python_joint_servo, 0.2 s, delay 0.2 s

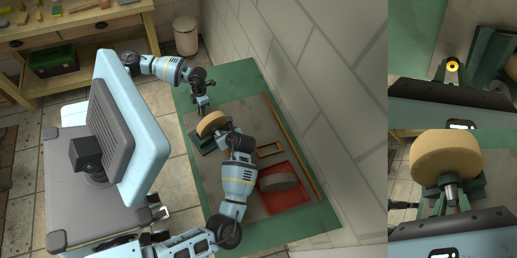R joints 88 2 -62 71 -93 74 -44, 509 141 975, -14 65 -75, 98 22 0, 27. L joints 104 61 -90 98 -83 78 41, 486 325 922, -5 -22 -97, 11 -97 22, 27. Torso joints 450. Base. Camera 289 -301 1922, 11 47 -87, 94 -33 -6
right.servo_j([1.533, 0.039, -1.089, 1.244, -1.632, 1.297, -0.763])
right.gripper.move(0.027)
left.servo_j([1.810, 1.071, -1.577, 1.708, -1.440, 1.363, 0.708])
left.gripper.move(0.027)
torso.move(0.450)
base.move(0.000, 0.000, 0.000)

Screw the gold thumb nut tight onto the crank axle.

right.servo_j([1.531, 0.040, -1.089, 1.245, -1.632, 1.296, -0.762])
right.gripper.move(0.000)
left.servo_j([1.702, 1.155, -1.480, 1.604, -1.064, 1.274, 0.608])
left.gripper.move(0.022)
